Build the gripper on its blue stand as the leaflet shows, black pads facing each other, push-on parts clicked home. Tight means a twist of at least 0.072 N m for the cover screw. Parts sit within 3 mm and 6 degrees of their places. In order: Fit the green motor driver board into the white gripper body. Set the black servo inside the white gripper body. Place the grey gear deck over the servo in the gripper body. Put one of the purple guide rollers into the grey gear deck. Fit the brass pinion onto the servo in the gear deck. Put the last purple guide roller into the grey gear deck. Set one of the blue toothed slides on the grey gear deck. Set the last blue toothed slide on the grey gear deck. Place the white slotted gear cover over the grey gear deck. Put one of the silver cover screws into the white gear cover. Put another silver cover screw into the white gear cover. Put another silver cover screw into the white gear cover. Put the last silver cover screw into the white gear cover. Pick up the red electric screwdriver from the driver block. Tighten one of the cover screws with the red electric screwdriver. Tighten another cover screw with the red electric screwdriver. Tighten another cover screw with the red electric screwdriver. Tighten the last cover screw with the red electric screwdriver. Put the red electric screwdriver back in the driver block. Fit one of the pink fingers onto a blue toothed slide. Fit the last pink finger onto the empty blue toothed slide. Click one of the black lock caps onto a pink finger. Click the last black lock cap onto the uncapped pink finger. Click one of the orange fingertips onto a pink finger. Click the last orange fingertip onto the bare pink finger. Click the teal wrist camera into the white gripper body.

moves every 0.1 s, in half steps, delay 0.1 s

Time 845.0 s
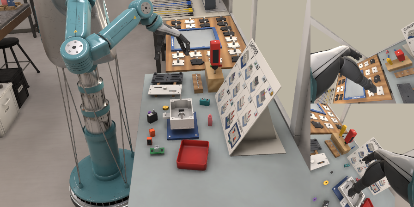C531 R504633564500600500596500527096t515488623i521606624m504606625e427606512 L522587651500600500404500473096t515512623i521394624m504394625e469553710

hold
Rm500498500
Ri498500500m500481499
Ri496500500m500456485
Ri495500500m501445462
Rm502459456
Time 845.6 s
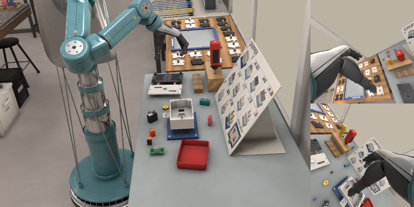C531 R504633564500600500596500527086t515488623i518605624m504572617e427606512 L522587651500600500404500473096t515512623i521394624m504394625e469553710

Ri498500500m502482469
Rm501496487
Rm500499494
Ri499499500m500500495
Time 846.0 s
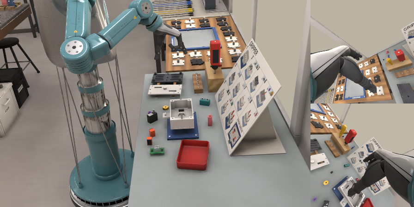C531 R504633564500600500596500527072t515488623i516605624m506544578e427606512 L522587651500600500404500473096t515512623i521394624m504394625e469553710

R508508506500496500500t500506501i499494501 L498508507500504500500
R524518516500492500500t500511501i500489501 L495520516500512500500
R542530527500488500500t500512501i500486501 L490536528500520500500
R554540538500482500500t500513500i500487500 L486546538500528500500
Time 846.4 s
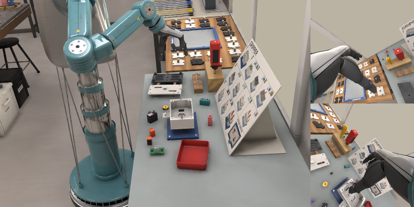C531 R509637567500600500595500532056t515498624i515594625m506544574e433605511 L521591654500600500402500481096t515512623i521394624m504394625e468556716

R559546541500478500500t500512500i500487500 L484554543500532500500
R560546540500478500500t500513500i500488500 L483560547500534500500
R555542537501482498500t500513500i500487500 L482562550500536500500
R548536533501484498500t500511500i500489500 L480562550499536502500
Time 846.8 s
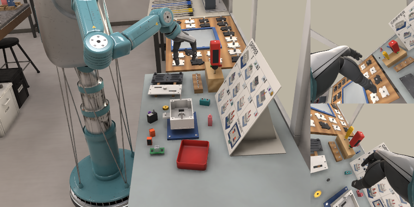C531 R520645574499600499590501545036t515511624i515580625m506544574e444604513 L518601662501600500400501503096t515512623i521394624m504394625e464563727

R536528529502486499500t500510500i500495500 L479562548499536502500
R527520521502490499500t500498500 L481562548500536500500e451532559
R516514512t500508499i501488498m500500499 L482562550500536500500
R506506505499498498500t500501500i500498500m500500501 L482560550500536500500
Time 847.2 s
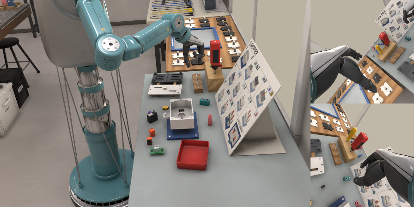C531 R527651579500600500585500552022t515519624i515570625m506544574e453609518 L514616674500600500406500533096t515512623i521394624m504394625e452573744

Rm500500501 L482560550500536500500
Rt501514497i501489497m500500499 L481560548500536500500
Rt500501500i500502500m500500499 L482562550500536500500
Rm500500501 L482562550500536500500
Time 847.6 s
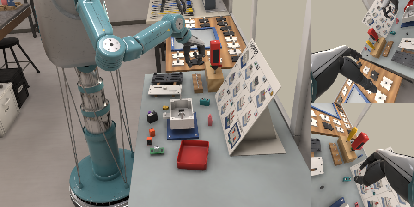C531 R527651579500600500585500553008t516529623i516562624m506544573e453609519 L510629685500600500418500557096t515512623i521394624m504394625e441579753

Rm500500501 L483560547500534500500
L484556543500532500500
L486548538500528500500
L487540533500524500500
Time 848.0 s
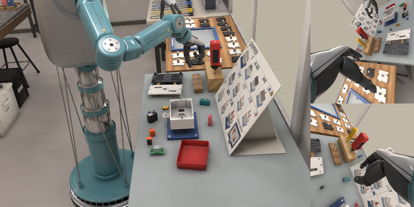C531 R527651579500600500585500553018t515523624i516570625m506544574e453609519 L507641694500600500433501574096t515512623i521394624m504394625e435584756

L491532526500520500500
L493524519501514502500
L495514512501508502500
hold
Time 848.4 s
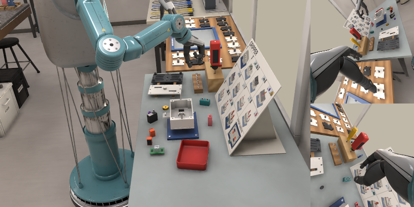C531 R527651579500600500585500553019t515523624i516570625m506544574e453609519 L505647698500600499442500581096t515512623i521394624m504394625e433586756

hold
hold
B500500497
B501501489
B502501479
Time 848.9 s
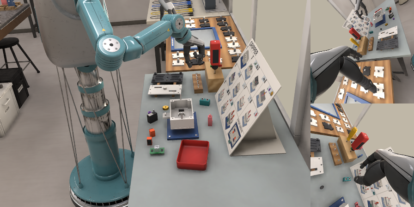C531 R527651578500600500585500552019t515523624i516570625m506544574e451609518 L505647698500600500443500582096t515512623i521394624m504394625e435586756

B504502469
B505502459
R502500499 B505503450
B506503442
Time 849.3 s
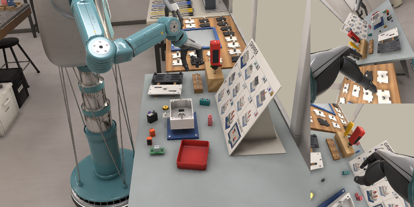C531 R522651567500600500590500543019t515523624i516570625m506544574e439609515 L513647688500600500452500588096t515512623i521394624m504394625e451586753

B507503435
B507504430
B508504426
B508504423
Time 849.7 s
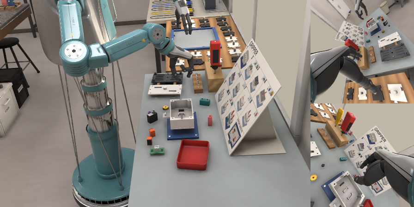C531 R509651546500600500597500523019t515523624i516570625m506544574e416609512 L525647667499600500470500596096t515512623i521394624m504394625e479586742

B508504422
B508504422
L500500500499500498500 B508504423
B508504427
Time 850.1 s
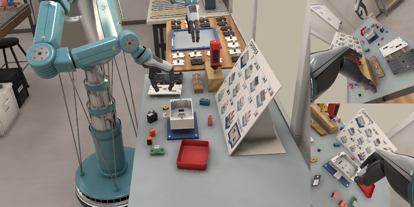C531 R488651526500600500600500499019t515523624i516570625m506544574e390609515 L533647639499600500494500600096t515512623i521394624m504394625e506586724

B508503432
B507503437
B506503444
B505503452
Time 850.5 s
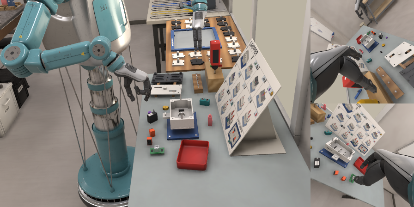C531 R470651514500600500598500481019t515523624i516570625m506544574e374609520 L535647617500600500513500599096t515512623i521394624m504394625e521586709

B504502461
B503501471
B502501481
B500501491
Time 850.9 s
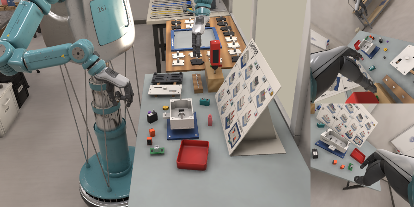C531 R456651508500600500595500468019t515523624i516570625m506544574e361609527 L533647602500600500525500597096t515512623i521394624m504394625e532586694

hold
hold
hold
hold
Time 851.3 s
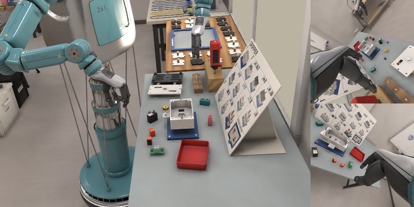C531 R454651508500600500595500467019t515523624i516570625m506544574e360609527 L533647601500600500526500596096t515512623i521394624m504394625e532586693

R515518495500496500500
R533536492500492500500
R550552487500486500500
R564564482500484500500
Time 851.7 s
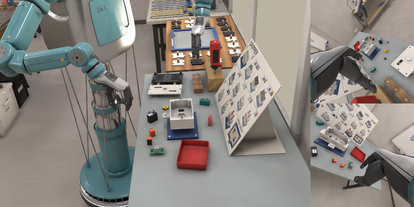C531 R459656507500600500596500471019t515523624i516570625m506544574e367613528 L533647601500600500526500596096t515512623i521394624m504394625e532586693

R572574482500482500500
R574576481499480498500
R570574483499480498500
R564572484498482499500
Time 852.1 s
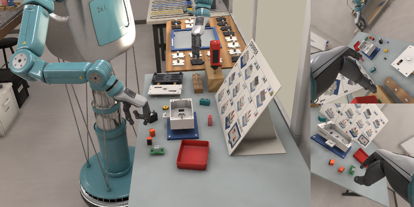C531 R474672502500600501599500485019t515523624i516570625m506544574e385620529 L533647601500600500526500596096t515512623i521394624m504394625e532586693

R548568487498486499500
R533560492500488500500
R517548495
R506536498498498499500
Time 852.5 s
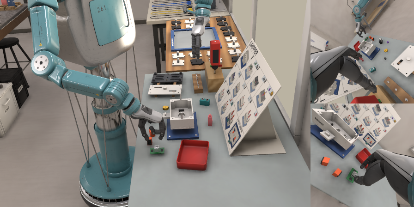C531 R483686500500600501600500496019t515523624i516570625m506544574e399622531 L533647601500600500526500596096t515512623i521394624m504394625e532586693

R499520498
R500508500
R500502500500500500500
hold
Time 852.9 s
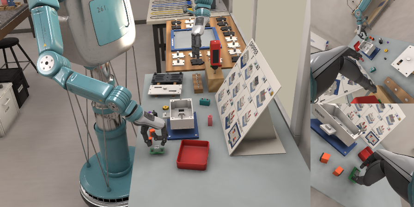C531 R484690500500600499600500496019t515523624i516570625m506544574e400622532 L533647601500600500526500596096t515512623i521394624m504394625e532586693

R499502498
R499514498
R500524500
R502522499
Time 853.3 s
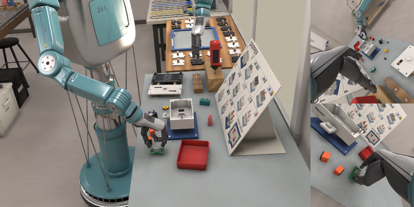C531 R483692499500600500600500496019t515523624i516570625m506544574e400623532 L533647601500600500526500596096t515512623i521394624m504394625e532586693

R502514499
hold
hold
Rt500503500i499499500
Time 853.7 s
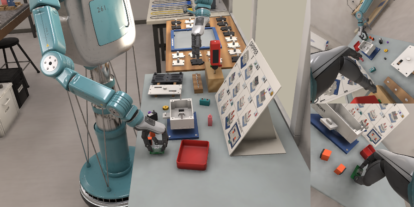C531 R484694499500600500600500496019t515523624i516570625m506544574e402623533 L533647601500600500526500596096t515512623i521394624m504394625e532586693

Rt500505500i499496500
Rt500505500i500496500
Rt500505500i500496500
Rt500504500i500496500
Rt500504500i500501500
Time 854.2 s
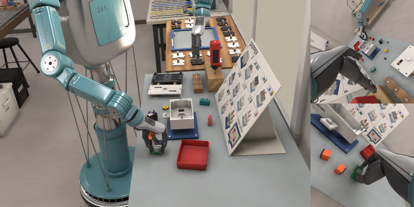C531 R484694499500600500600500496012t515528624i515567625m506543574e402623533 L533647601500600500526500596096t515512623i521394624m504394625e532586693

Rt500504500i500501500
Rt500500499i500498500
Rt500503499i501493499m500500498
Rt500504499m500500497
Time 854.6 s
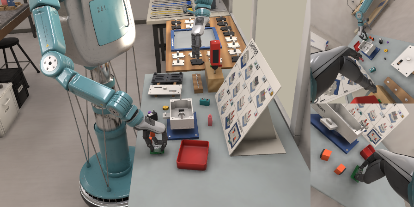C531 R484694499500600500600500496009t515531624i515566626m506543574e402623533 L533647601500600500526500596096t515512623i521394624m504394625e532586693

Ri501493498m500500497
Rt500504499m500500497
Rm500500497
Rm500500497
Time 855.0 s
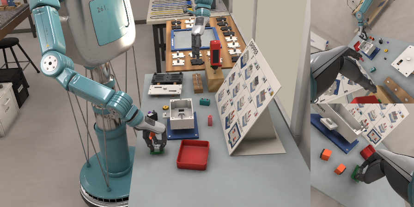C531 R484694499500600500600500496005t515533624i516562624m506544570e402623533 L533647601500600500526500596096t515512623i521394624m504394625e532586693

Rm500500497
R500496500m500500497
R500478500
R500456500
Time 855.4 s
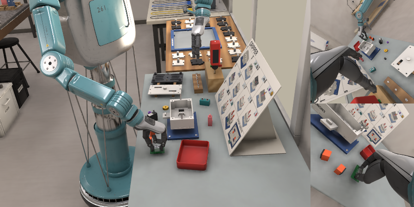C531 R484694500500600500600500496005t515533624i516563624m507544567e402623533 L533647601500600500526500596096t515512623i521394624m504394625e532586693

R503432503
R508416512
R518410530
R525414547
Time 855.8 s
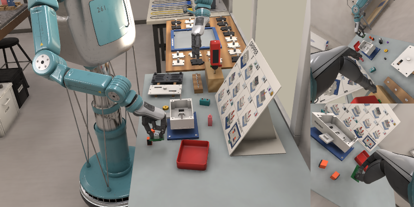C531 R486676503500600499600500496005t515533624i516563624m507544566e396620529 L533647601500600500526500596096t515512623i521394624m504394625e532586693

R535428565502500501500
R543444577
R545458586
R545472591500500500500
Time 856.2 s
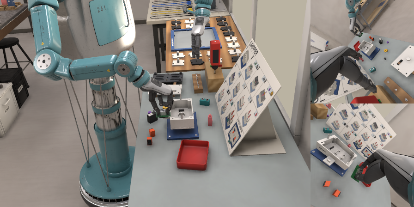C531 R494663518500600500600500496005t515533624i516563624m507544566e400621530 L533647601500600500526500596096t515512623i521394624m504394625e532586693

R546482595
R546492595
R540502590
R535510581
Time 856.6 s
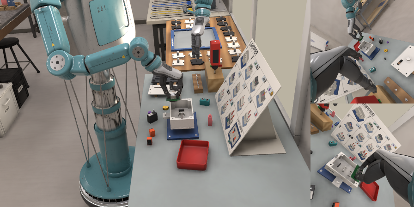C531 R504661538500600500600500496005t515533624i516563624m507544566e409624537 L533647601500600500526500596096t515512623i521394624m504394625e532586693

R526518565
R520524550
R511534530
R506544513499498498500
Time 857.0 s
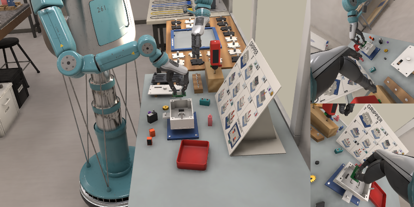C531 R509666549499600500600501496005t515533624i516563624m507544566e414627543 L533647601500600500526500596096t515512623i521394624m504394625e532586693

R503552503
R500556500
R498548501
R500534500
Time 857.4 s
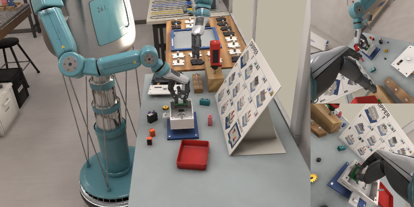C531 R509677549500600500600500497005t515533624i516563624m507544566e413629546 L533647601500600500526500596096t515512623i521394624m504394625e532586693

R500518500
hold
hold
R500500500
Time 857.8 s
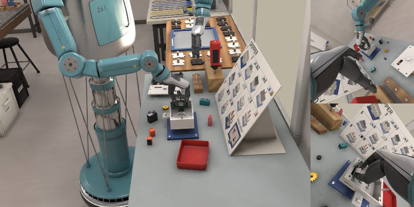C531 R509679549500600500600500497005t515533624i516563624m507544566e413630547 L533647601500600500526500596096t515512623i521394624m504394625e532586693

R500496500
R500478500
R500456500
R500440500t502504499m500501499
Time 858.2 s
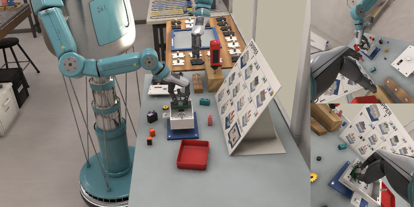C531 R509676549500600500600500497005t515533624i516563624m507544566e413630546 L533647601500600500526500596096t515512623i521394624m504394625e532586693

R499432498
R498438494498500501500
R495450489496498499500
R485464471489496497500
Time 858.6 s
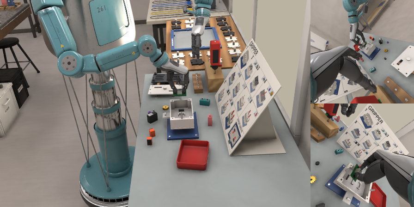C531 R509662548501600498600499497005t516533624i516563624m507545565e413627542 L533647601500600500526500596096t515512623i521394624m504394625e532586693

R474476449484496496500
R462492430482494495500
R456506417477494493500
R452518412475494493500
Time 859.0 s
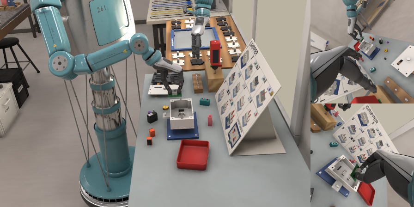C531 R501660534505599484600495502005t516533624i516563624m507545565e404625535 L533647601500600500526500596096t515512623i521394624m504394625e532586693

R450526413475494493500
R450532413475496493500
R453536414472496492500
R453540416472496492500
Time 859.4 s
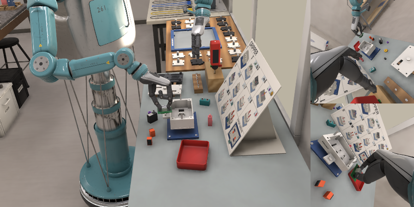C531 R490666515511593465599491507005t516533624i516563624m507545565e390622531 L533647601500600500526500596096t515512623i521394624m504394625e532586693

R454544418475498493500
R454550420475500493500t499503499i500497500
R455554422473500494500
R457556429475500493500
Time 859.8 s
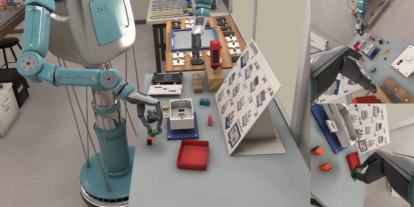C531 R480676497515584448599488510005t516533624i516563625m507545565e380622531 L533647601500600500526500596096t515512623i521394624m504394625e532586693

R462556438477500493500t500504499i501495499
R471556454480502496500
R479552467484502496500
R489544485489502497500
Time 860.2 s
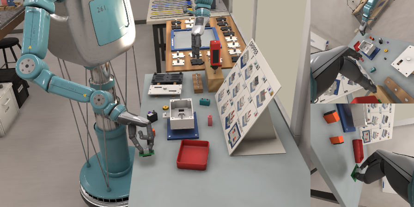C531 R474687486518575437598486511005t515533623i516563625m507545565e380626536 L533647601500600500526500596096t515512623i521394624m504394625e532586693

R496534495i500496499
R500518500
hold
hold
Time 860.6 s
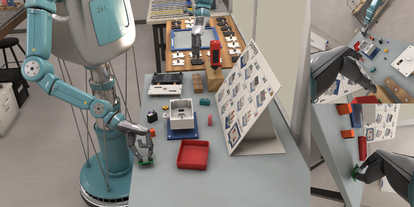C531 R473692485518574435598485511005t515533624i516563625m507545565e382629540 L533647601500600500526500596096t515512623i521394624m504394625e532586693

hold
R503498497511500503500
R506498492523498507500
R505498488530498508500
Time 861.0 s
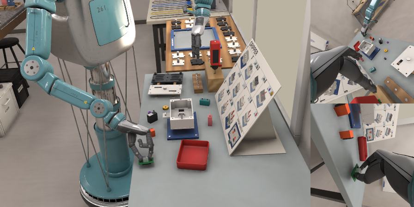C531 R474692485517577439598486510005t515533624i516563625m507545565e382627538 L533647601500600500526500596096t515512623i521394624m504394625e532586693

R500500487528500508500
R497504490518502505500
R497508497
R499508502
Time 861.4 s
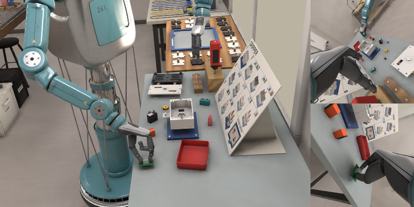C531 R474693483514587452599489508005t515533624i516563625m507545565e386616526 L533647601500600500526500596096t515512623i521394624m504394625e532586693

R501506502
R500506500
hold
R500502500
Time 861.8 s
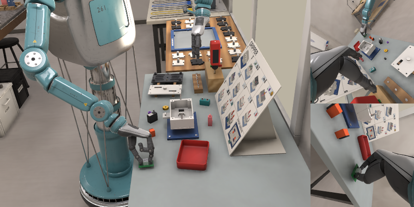C531 R474694483514587452599488508005t515533623i516563625m507545565e386617526 L533647601500600500526500596096t515512623i521394624m504394625e532586693

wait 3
R500500500t501503499
Rt500501500i500499500
Rt500499500i500501500
Rt500499500i500501500
Rt500498500i500502500
hold
Rt500498500
hold
hold
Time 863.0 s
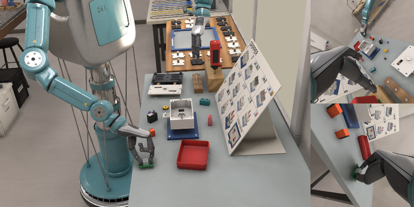C531 R474694483514587452599489508009t515531623i515565625m507545565e386617526 L533647601500600500526500596096t515512623i521394624m504394625e532586693

hold
Rt501499500
R500494500
R500480500502500501500
